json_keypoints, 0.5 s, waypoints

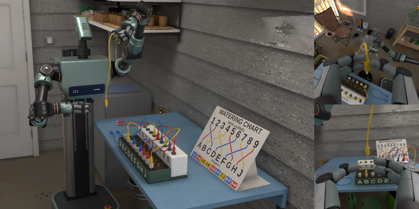R 615 -132 286, 8 100 0, 100 -8 0, 28, tips 0 -23 130, 12 22 130, -12 22 130. L 608 6 608, 23 -76 -60, -96 -29 0, 6, tips 0 13 129, 12 -9 130, -12 -11 130. Base. Camera 2406 -671 842, -85 44 -28, 45 89 2
{"right": {"points": [604.9, -251.1, 286.3, 590.8, -129.5, 286.0, 639.1, -133.5, 286.0], "thumb": [0.0, -23.4, 129.7], "index": [11.5, 22.0, 130.3], "middle": [-11.5, 22.4, 130.4]}, "left": {"points": [580.5, 97.5, 680.3, 596.1, 2.3, 607.8, 620.8, 9.9, 607.8], "thumb": [0.0, 12.9, 128.6], "index": [11.5, -9.0, 130.1], "middle": [-11.5, -11.0, 130.4]}, "base": [0.0, 0.0, 0.000]}

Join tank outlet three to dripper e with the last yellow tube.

{"right": {"points": [613.7, -161.7, 295.5, 603.6, -39.7, 299.7, 651.6, -45.6, 304.0], "thumb": [0.0, -23.0, 130.1], "index": [11.5, 22.6, 130.6], "middle": [-11.5, 23.0, 130.4]}, "left": {"points": [580.5, 98.2, 680.3, 598.9, 3.8, 607.9, 618.0, 9.7, 607.8], "thumb": [0.0, 0.9, 121.2], "index": [11.5, 0.8, 124.3], "middle": [-11.5, 0.1, 124.4]}, "base": [0.0, -0.1, 0.000]}
